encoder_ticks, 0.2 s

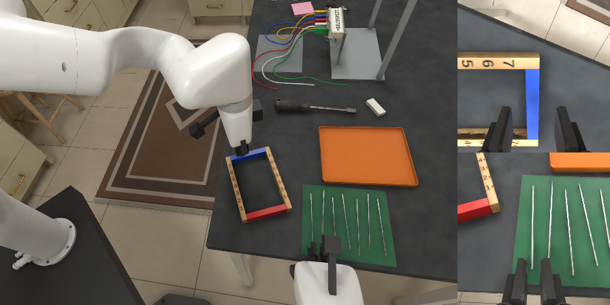R joints 114 -44 -97 155 18 -27 -67, 518 -161 865, 57 54 -62, 69 -73 0, 11. L joints 38 22 -21 104 9 56 167, 580 141 881, -1 0 -100, 45 89 0, 36. Camera 357 -184 1442, 27 48 -84, 76 -64 -12
3340,1550,940,3815,2250,1740,1291,11,2483,2303,1812,3229,2156,2685,3943,36

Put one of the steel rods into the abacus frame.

3462,1507,848,3764,2247,1690,1279,11,2479,2332,1821,3258,2172,2625,3933,36
